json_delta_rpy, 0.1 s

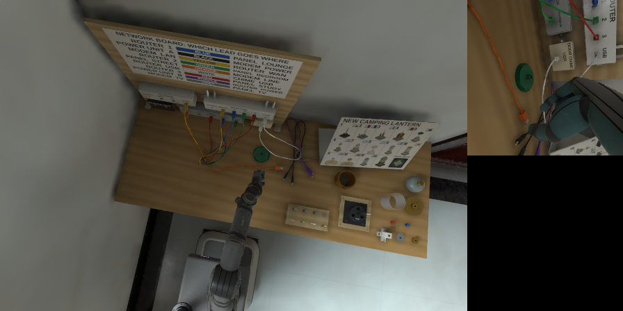R 569 -86 108, 12 -50 -86, 98 18 3, 14, tips 12 21 105, 13 58 105, 5 36 62. Base. Camera 411 36 1356, 19 2 -98, 18 -98 1

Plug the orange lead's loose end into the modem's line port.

{"arm": {"position": {"x": 15.8, "y": -11.1, "z": -2.8}, "rotation": {"roll": -2.5, "pitch": 0.0, "yaw": -0.2}}}
